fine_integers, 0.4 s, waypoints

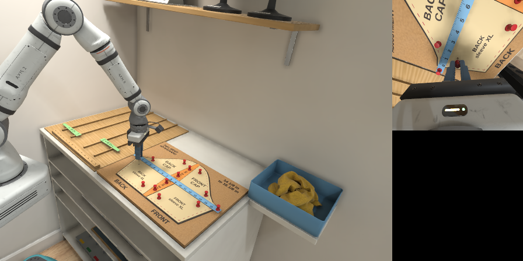R 424 -292 64, 0 0 -100, -98 -18 0, 12. Base. Camera -355 -787 665, 85 28 -45, 36 -93 10
42401,-29238,6386,24106,-20134,-15,1167,0,0,0

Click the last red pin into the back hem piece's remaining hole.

42441,-29293,6166,24084,-20128,35,0,-6,0,0
